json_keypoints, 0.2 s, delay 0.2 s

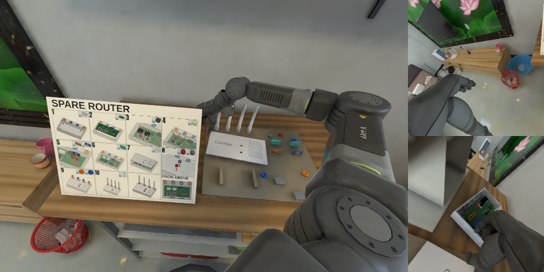R 482 -389 76, 1 -1 -100, 77 64 1, 27, tips 15 18 124, 15 76 125, 6 44 74, -10 40 66, -21 39 59. L 297 417 327, 0 0 -100, -98 -17 0, 96, tips 15 12 123, 21 -106 124, 4 -106 125, -13 -107 122, -28 -104 102. Base. Head -39 40. Camera 110 -54 533, 52 -48 -70, -63 -77 7
{"right": {"points": [480.2, -387.9, 196.5, 463.4, -403.8, 76.3, 500.0, -373.6, 76.6], "thumb": [15.0, 17.5, 124.1], "index": [15.5, 76.1, 125.5], "middle": [6.3, 43.8, 73.9], "ring": [-9.6, 40.1, 66.3], "little": [-21.3, 38.7, 59.4]}, "left": {"points": [296.6, 417.7, 446.9, 239.7, 407.3, 326.8, 353.9, 427.5, 327.0], "thumb": [15.1, 12.0, 123.1], "index": [21.1, -105.7, 124.2], "middle": [4.0, -106.2, 125.3], "ring": [-12.5, -106.9, 121.5], "little": [-28.1, -104.4, 102.2]}, "base": [0.0, 0.0, 0.000], "head": [-0.686, 0.700]}

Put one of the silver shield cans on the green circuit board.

{"right": {"points": [364.1, -422.6, 193.1, 347.9, -439.2, 73.0, 381.6, -405.9, 73.3], "thumb": [15.1, 17.6, 124.1], "index": [15.5, 76.2, 125.5], "middle": [6.2, 43.7, 73.6], "ring": [-9.7, 40.3, 65.6], "little": [-21.1, 38.6, 59.3]}, "left": {"points": [296.0, 417.7, 447.0, 239.1, 407.3, 326.9, 353.3, 427.5, 327.0]}}
